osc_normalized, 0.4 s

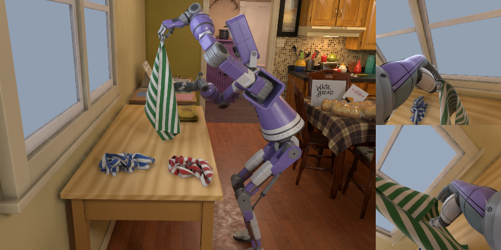R 534 -69 1091, 44 89 -9, 90 -44 0, 57, tips 15 11 124, 21 83 125, 4 83 125, -13 83 122. L 593 68 1389, 42 -29 -86, -84 -49 -25, 0, tips 16 -43 123, 21 -56 125, 5 -54 124, -12 -51 122. Base. Camera 471 1793 1450, -1 -95 -30, -100 1 2

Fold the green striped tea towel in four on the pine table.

[-0.020, 0.015, 0.025, -0.001, -0.001, -0.209, -0.17, 0.000, 0.000, 0.000, 0.000, 0.000, 0.000, 0.000, 0.000, 0.000, 0.000, 0.000, 0.000, 0.067, -0.046, 0.029, -0.226, 0.045, 0.148, 1.00, 0.000, 0.000, 0.000, 0.000, 0.000, 0.000, 0.000, 0.000, 0.000, 0.000, 0.000, 0.000, 0.000, 0.000, 0.000]
